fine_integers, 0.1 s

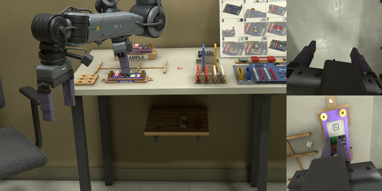R 301 -90 40, -13 -4 -99, -27 96 0, 16. L 166 627 169, 0 0 -100, 0 -100 0, 94. Base. Camera -470 1595 616, 36 -87 -35, -93 -37 -5
30082,-9045,3995,4036,-29761,259,1628,16610,62709,16929,-31411,-2,11,9400,0,0,0

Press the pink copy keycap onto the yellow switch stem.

30080,-9055,4039,4045,-29783,252,3128,16612,62692,16893,-31414,-2,10,9400,-7,0,1
